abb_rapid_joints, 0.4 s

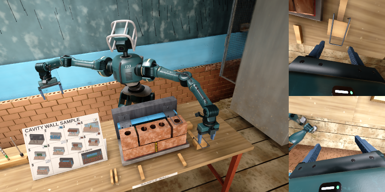R joints 120 53 -108 78 -74 99 -35, 510 -360 1044, 1 1 -100, 86 -52 1, 110. L joints 97 72 -119 42 108 -77 5, 403 691 838, 0 0 -100, -61 79 0, 75. Torso joints 327. Base. Camera 1135 652 1555, -78 -36 -51, -38 92 -7
T_ROB_R: MoveAbsJ [119.6,52.6,-107.9,78.1,-74.0,98.8,-34.9], vmax, fine, tool0;
T_ROB_R: g_MoveTo 109.5;
T_ROB_L: MoveAbsJ [97.1,71.6,-118.8,41.9,108.2,-77.1,5.5], vmax, fine, tool0;
T_ROB_L: g_MoveTo 75.4;
Set_torso [326.9];
Set_base [0.0,0.0,0.0];

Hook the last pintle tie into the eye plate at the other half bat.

T_ROB_L: MoveAbsJ [89.5,69.5,-117.4,38.7,112.3,-72.8,4.1], vmax, fine, tool0;
Set_base [-0.1,0.1,0.0];
